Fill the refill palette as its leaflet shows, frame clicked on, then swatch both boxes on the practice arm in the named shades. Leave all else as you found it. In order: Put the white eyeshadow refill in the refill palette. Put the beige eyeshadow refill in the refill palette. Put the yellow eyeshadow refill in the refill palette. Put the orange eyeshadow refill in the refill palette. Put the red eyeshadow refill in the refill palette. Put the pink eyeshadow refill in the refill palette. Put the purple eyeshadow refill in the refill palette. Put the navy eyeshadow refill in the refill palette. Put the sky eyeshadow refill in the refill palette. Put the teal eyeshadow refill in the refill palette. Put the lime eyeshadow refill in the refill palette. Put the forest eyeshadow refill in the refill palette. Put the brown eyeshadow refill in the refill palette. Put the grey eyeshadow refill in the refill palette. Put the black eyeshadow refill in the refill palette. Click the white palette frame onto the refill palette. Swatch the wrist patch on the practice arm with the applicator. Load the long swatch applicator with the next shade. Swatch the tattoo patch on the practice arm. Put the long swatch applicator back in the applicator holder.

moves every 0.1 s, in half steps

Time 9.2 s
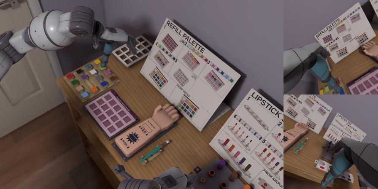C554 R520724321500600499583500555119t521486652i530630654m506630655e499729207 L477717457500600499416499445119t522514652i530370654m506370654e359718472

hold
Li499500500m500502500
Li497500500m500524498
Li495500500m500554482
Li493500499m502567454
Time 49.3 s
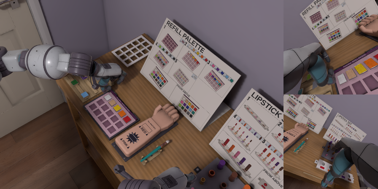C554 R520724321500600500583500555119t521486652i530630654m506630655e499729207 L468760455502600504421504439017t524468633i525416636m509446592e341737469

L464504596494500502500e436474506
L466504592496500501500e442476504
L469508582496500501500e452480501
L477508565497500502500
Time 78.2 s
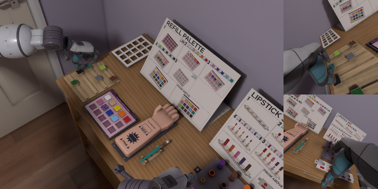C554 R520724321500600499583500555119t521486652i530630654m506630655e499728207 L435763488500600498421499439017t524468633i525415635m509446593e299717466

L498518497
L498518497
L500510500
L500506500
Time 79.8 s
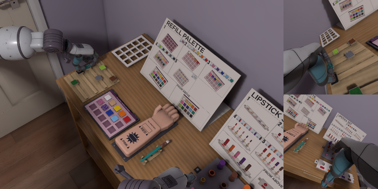C554 R520724321500600499583500555119t521486652i530630654m506630655e499728207 L435766487501600498421499438011t524465633i526422635m509446593e298717466

L500498500
L500490500t500496499i500503499m500500496
L504484495m500500496
L511482480503500501500i501504499m500500496
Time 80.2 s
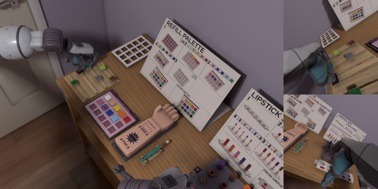C554 R520724321500600499583500555119t521486652i530630654m506630655e499728207 L435764486501600499421500438010t524464633i526422635m509446587e298717466

L523482460m500500496
L536484433504500499500t501497499m500500496
L547488414e552532512
L550492404504500499500m500499497e565534513
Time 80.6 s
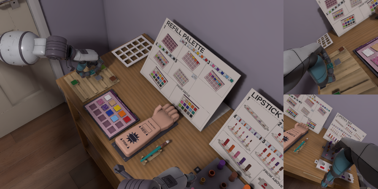C554 R520724321500600499583500555119t521486652i530630654m506630655e499729207 L443761471501600501421502438010t524465633i527422635m509446583e306722468

L552494403506500498500
L551496401506500498500
L552496400506500498500
L552500400
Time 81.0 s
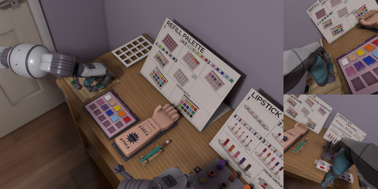C554 R520724321500600499583500555119t521486652i530630654m506630655e499729207 L454760450503600506422506438011t524465633i527422635m509445581e323732470

L552500400504500499500e603544497
L552500403506500498500e608538494
L552502400506500498500e615538486
L552506400504500499500e616536481
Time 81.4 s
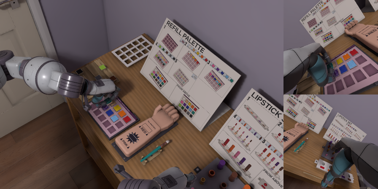C554 R520724321500600499583500555119t521486652i530630654m506630655e499729207 L465760429504599509422509438011t524465633i527422635m509445581e346741468

L552504403504500499500
L549508405504500499500
L546510415504500499500
L533514436504500499500
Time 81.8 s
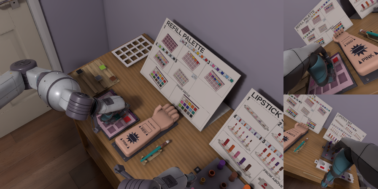C554 R520725321500600499583500555119t521486652i530630654m506630655e499729207 L476762410504599513422511439011t524465633i527422635m509445581e370748461

L520514459503500498500e539510485
L507510483e515502494
hold
L500500500
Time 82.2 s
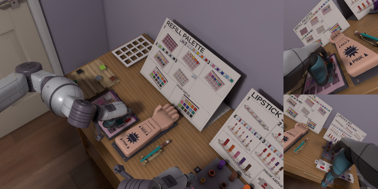C554 R520724321500600499583500555119t521486652i530630654m506630655e499729207 L477763407505599514422513439011t524465633i527422635m509445581e375750459

hold
hold
L498508501
L498514501501502502500
L498514501
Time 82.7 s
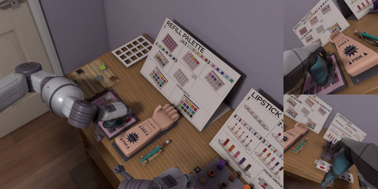C554 R520724321500600499583500555119t521486652i530630654m506630655e499729207 L477765407505599514422513439011t524465633i527422635m509445581e375750459

L500510500
L501504497
L498502494
L499500491
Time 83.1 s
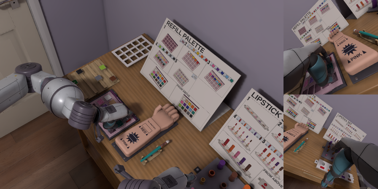C554 R520724321500600499583500555119t521486652i530630654m506630655e499729207 L477766406505599514421513439011t524465633i527422635m509445581e374751459

L499500491
hold
hold
hold
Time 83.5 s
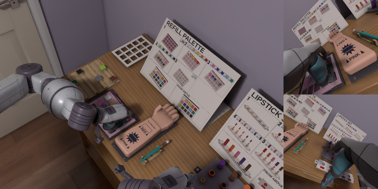C554 R520725321500600499583500555119t521486652i530630654m506630655e499729207 L477766405505599514422513439011t525464633i526421636m509445581e375751458

Lt500499499i500502499
L499498498t500501500i500501500
Li500499500
L499496498
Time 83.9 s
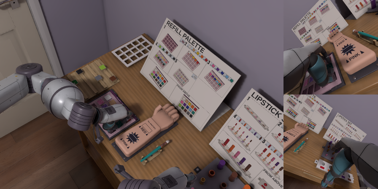C554 R520725321500600499583500555119t521486652i530630654m506630655e499729207 L477766405505599514421513439011t524464633i526421636m509445581e375751458

L500494500t500502500i500498500
L499490503t500502500i500498500m500500501
L496486515497500499500t500504500i499495499m500501505
L490484534496500501500t500502500m500500507
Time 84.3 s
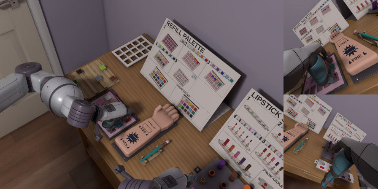C554 R520725321500600500583500555119t521486652i530630654m506630655e499729207 L476763407505599513421512439016t524467633i526417635m509445584e374750459

L482486561497500502500m500501508e445476526
L475488583497500502500m500500506e422470532
L471488595494500502500m500500504e410470531
L469492599494500502500i500501500m500500503e407472528
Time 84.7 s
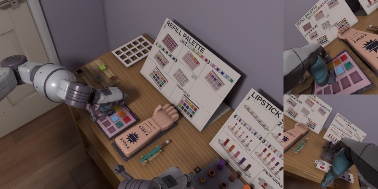C554 R520724321500600500583500555119t521486652i530630654m506630655e499728207 L471761425503599510421508439017t524468633i525415635m509446591e360745465

L470494601496500501500e408472522
L470496601496500501500e412468517
L469498599494500502500e417468514
L469498599494500502500e422468510
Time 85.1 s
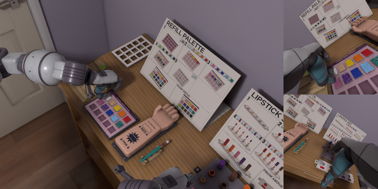C554 R520725321500600500583500555119t521486652i530630654m506630655e499729207 L464760446502600506421505439016t524468633i526416635m509446593e341738469

L470498601494500502500e427470507
L470500601496500501500e435470504
L471504598496500501500e441472502
L471504598496500501500
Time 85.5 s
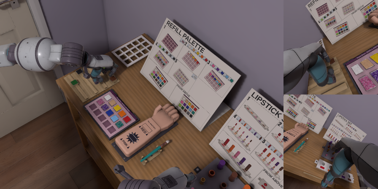C554 R520724321500600500583500555119t521486652i530630654m506630655e499729207 L458760468500600502421501439016t524468633i526416635m509446593e327732470

L471504598496500501500
L472506590496500501500
L481508567496498501500
L486510544
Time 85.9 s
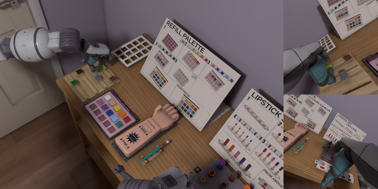C554 R520724321500600500583500555119t521486652i530630654m506630655e499729207 L453762484500600498421499439016t524468633i526416635m509446593e319729470

L495508521500500500500
L498502508
hold
hold
L498510497
